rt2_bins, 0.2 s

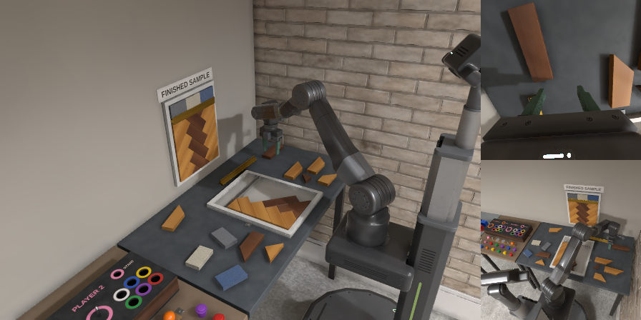R 634 -324 69, -1 0 -100, -99 13 1, 64. Base. Camera -152 1126 946, 49 -72 -49, -84 -54 -5

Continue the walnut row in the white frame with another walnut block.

0 147 98 120 128 127 144 107 128 128 128
